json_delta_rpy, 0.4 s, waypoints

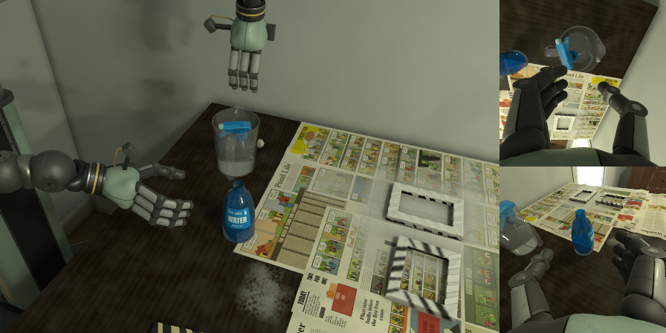R 477 -26 895, 79 49 -37, 53 -85 0, 95, tips 0 -57 145, 23 56 147, 0 55 147, -23 56 147. L 512 260 1025, -7 12 -99, -15 98 13, 47, tips 0 34 145, 23 -32 147, 0 -32 146, -23 -32 147. Camera 819 -552 1464, -27 73 -63, 93 36 2

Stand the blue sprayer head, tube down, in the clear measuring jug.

{"right": {"position": {"x": -4.5, "y": -3.7, "z": 10.2}, "rotation": {"roll": -1.2, "pitch": 1.5, "yaw": 0.0}, "grip": 0.76, "thumb": {"thumb_x": 0.0, "thumb_y": -0.1, "thumb_z": 0.0}, "index": {"index_x": 0.0, "index_y": -0.3, "index_z": -0.1}, "middle": {"middle_x": 0.0, "middle_y": 0.4, "middle_z": 0.0}, "ring": {"ring_x": 0.0, "ring_y": 0.4, "ring_z": 0.0}}, "left": {"position": {"x": 3.5, "y": 8.6, "z": 8.4}, "rotation": {"roll": 0.1, "pitch": 0.2, "yaw": 0.0}, "grip": 0.39, "thumb": {"thumb_x": 0.0, "thumb_y": 0.9, "thumb_z": 0.0}, "index": {"index_x": 0.0, "index_y": -1.2, "index_z": 0.1}, "middle": {"middle_x": 0.0, "middle_y": -0.9, "middle_z": -0.1}, "ring": {"ring_x": 0.0, "ring_y": -0.1, "ring_z": -0.1}}}
